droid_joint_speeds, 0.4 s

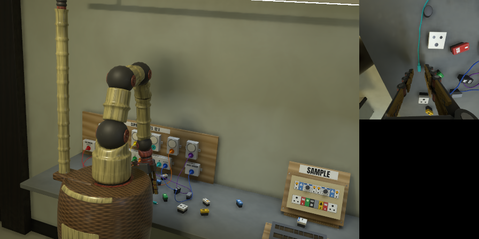R joints -8 20 60 88 -42 20 143, 456 -1 66, -2 -24 -97, 100 -8 0, 33. Torso joints 433. Base. Camera -1086 -675 968, 91 32 -27, 35 -93 8

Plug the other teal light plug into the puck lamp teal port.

[0.00, 0.15, 0.17, -0.25, -0.15, -0.05, 0.15, 0.83, 0.000, 0.000, 0.000, 0.000]
